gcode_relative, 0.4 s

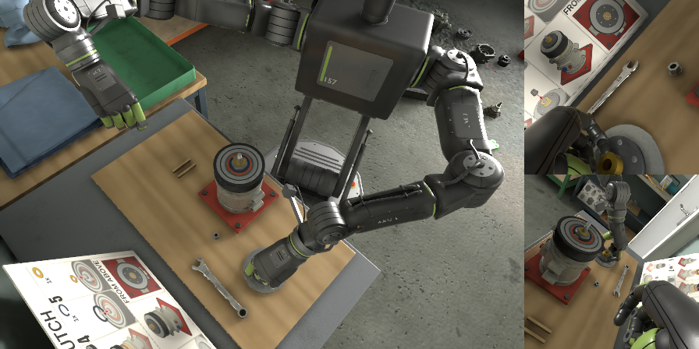R 478 -398 231, -1 2 -100, 38 93 1, 20, tips 16 22 106, 17 72 108, 6 44 74, -10 40 66, -22 39 60. L 601 -28 22, 0 0 -100, -77 64 0, 10, tips 17 -30 106, 18 -66 108, 6 -44 68, -10 -40 61, -21 -40 55. Camera 811 -13 799, -49 -13 -86, -37 93 7

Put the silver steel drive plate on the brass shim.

T1 G91 G1 X0.5 Y-0.1 Z-0.3 A0.0 B0.0 C0.0 S16.2
T1 M100 (thumb) -0.1 4.4 -1.8
T1 M100 (index) -0.1 -4.4 -0.9
T1 M100 (middle) 0.0 0.0 -1.6
T1 M100 (ring) 0.0 0.1 -2.0
T1 M100 (little) 0.1 -0.6 -1.8
T2 G91 G1 X0.8 Y0.1 Z5.6 A0.0 B0.0 C0.0 S0.0
T2 M100 (index) 0.5 -0.1 -1.3
T2 M100 (middle) 0.0 -0.1 -2.8
T2 M100 (ring) 0.1 -0.8 -2.3
T2 M100 (little) -0.3 -1.1 -2.4
